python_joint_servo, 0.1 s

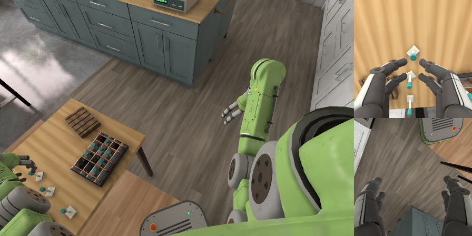R joints 36 -27 80 63 113 156 -2, 384 -413 973, 0 0 -100, 19 98 0, 126, tips 18 -74 147, 18 74 147, -18 74 147, -18 -74 147. L joints 39 20 35 40 141 116 -132, 489 523 857, 0 0 -100, 59 -81 0, 24, tips 18 20 146, 18 -20 146, -18 -20 146, -18 20 147. Torso joints 761. Base. Camera 99 -22 1594, 51 -17 -84, -32 -95 0
right.servo_j([0.623, -0.463, 1.392, 1.092, 1.975, 2.724, -0.029])
right.gripper.move(0.126)
right.move_thumb(0.018, -0.074, 0.147)
right.move_index(0.018, 0.074, 0.147)
right.move_middle(-0.018, 0.074, 0.147)
right.move_ring(-0.018, -0.074, 0.147)
left.servo_j([0.674, 0.341, 0.610, 0.702, 2.466, 2.027, -2.297])
left.gripper.move(0.024)
left.move_thumb(0.018, 0.020, 0.146)
left.move_index(0.018, -0.020, 0.146)
left.move_middle(-0.018, -0.020, 0.146)
left.move_ring(-0.018, 0.020, 0.147)
torso.move(0.761)
base.move(0.000, 0.000, 0.000)

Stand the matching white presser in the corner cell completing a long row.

right.servo_j([0.622, -0.462, 1.391, 1.091, 1.975, 2.724, -0.028])
left.servo_j([0.674, 0.353, 0.577, 0.696, 2.488, 1.987, -2.274])
left.move_middle(-0.018, -0.021, 0.146)
left.move_ring(-0.018, 0.020, 0.146)
